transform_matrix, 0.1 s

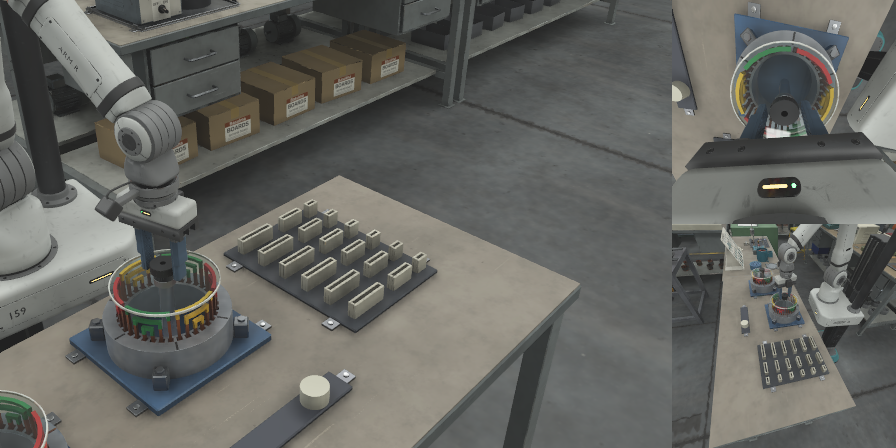R 405 113 1003, 0 0 -100, -94 -34 0, 49. Camera 1246 -345 1675, -60 59 -54, 68 73 3
matrix: 0.341 -0.940 0.004 0.405 -0.940 -0.341 -0.001 0.113 0.002 -0.003 -1.000 1.003; gripper: 0.049

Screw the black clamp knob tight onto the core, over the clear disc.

matrix: 0.742 -0.670 0.004 0.405 -0.670 -0.742 0.001 0.113 0.002 -0.003 -1.000 1.003
